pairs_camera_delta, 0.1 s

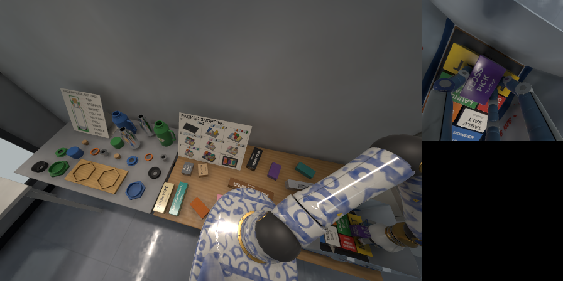R 675 425 610, 19 60 78, -26 79 -55, 38, tips 0 -50 152, 13 8 149, -13 9 150. Base. Camera 848, 0 -57 -83

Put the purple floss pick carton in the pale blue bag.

position x=+0 y=+0 z=+0 grip=+16 thumb thumb_x=+0 thumb_y=-13 thumb_z=-2 index index_x=+5 index_y=+2 index_z=+0 middle middle_x=-5 middle_y=+2 middle_z=+0 | base forward=+0 left=+0 turn_left=+0.0
